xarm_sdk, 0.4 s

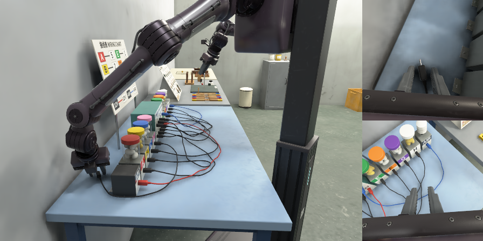R 496 -222 284, 53 0 -85, 0 -100 0, 20. L 397 553 20, 38 -40 -83, -64 -77 7, 32. Base. Camera -316 958 462, 60 -73 -31, -77 -63 0
right.set_servo_cartesian([495.6, -222.4, 284.4, 179.8, -32.2, 0.3])
right.set_gripper_position(154)
left.set_servo_cartesian([397.1, 553.3, 19.7, 175.2, -33.1, -37.2])
left.set_gripper_position(247)
base.move(0.0, 0.0, 0.0)

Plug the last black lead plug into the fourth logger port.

right.set_servo_cartesian([495.6, -222.3, 284.6, 179.9, -32.2, 0.3])
left.set_servo_cartesian([396.3, 553.3, 19.3, 175.2, -33.1, -37.1])
left.set_gripper_position(0)
base.move(-0.1, -0.1, 0.0)
